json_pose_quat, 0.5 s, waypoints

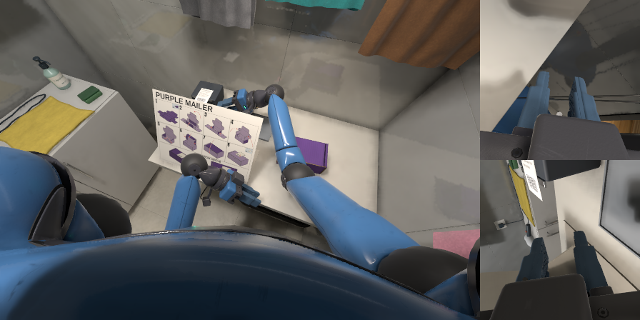R 625 166 94, 0 90 -43, 0 -43 -90, 30. L 260 -15 79, -14 -83 -53, -86 -17 48, 24. Base. Camera 94 10 644, 47 7 -88, 15 -99 0
{"right": {"position": [0.625, 0.166, 0.094], "rotation": [0.534, -0.845, 0.001, -0.002], "gripper": 0.030}, "left": {"position": [0.260, -0.015, 0.079], "rotation": [0.445, 0.741, -0.467, 0.187], "gripper": 0.024}, "base": [0.000, 0.000, 0.000]}

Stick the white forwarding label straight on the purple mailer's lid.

{"right": {"position": [0.649, 0.239, 0.077], "rotation": [0.630, -0.762, 0.112, -0.094], "gripper": 0.019}}
